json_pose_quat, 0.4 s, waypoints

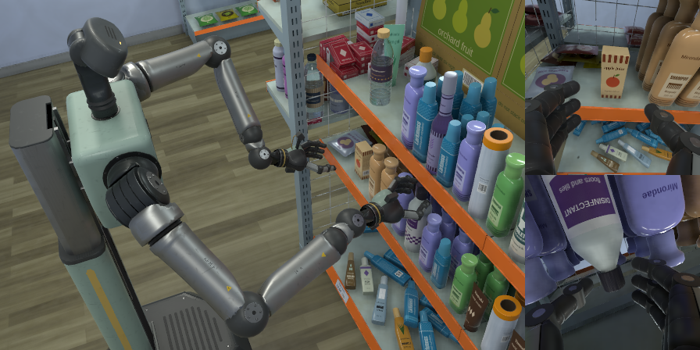R 777 -257 219, 96 22 -16, -18 95 25, 46, tips 0 -33 145, 23 31 147, 0 31 147, -23 31 147. L 667 109 113, 94 -4 -35, -4 -100 1, 77, tips 0 48 145, 23 -46 147, 0 -47 147, -23 -47 147. Camera 133 -1132 1240, 18 73 -66, 94 -33 -10
{"right": {"position": [0.777, -0.257, 0.219], "rotation": [0.629, 0.011, 0.762, 0.153], "gripper": 0.046, "thumb": [0.000, -0.033, 0.145], "index": [0.023, 0.031, 0.147], "middle": [0.000, 0.031, 0.147], "ring": [-0.023, 0.031, 0.147]}, "left": {"position": [0.667, 0.109, 0.113], "rotation": [0.016, 0.820, -0.011, 0.571], "gripper": 0.077, "thumb": [0.000, 0.048, 0.145], "index": [0.023, -0.046, 0.147], "middle": [0.000, -0.047, 0.147], "ring": [-0.023, -0.047, 0.147]}}

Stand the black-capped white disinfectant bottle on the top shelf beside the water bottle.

{"right": {"position": [0.787, -0.255, 0.219]}, "left": {"position": [0.668, 0.109, 0.113], "gripper": 0.078, "thumb": [0.000, 0.049, 0.145], "middle": [0.000, -0.046, 0.147], "ring": [-0.023, -0.046, 0.147]}}
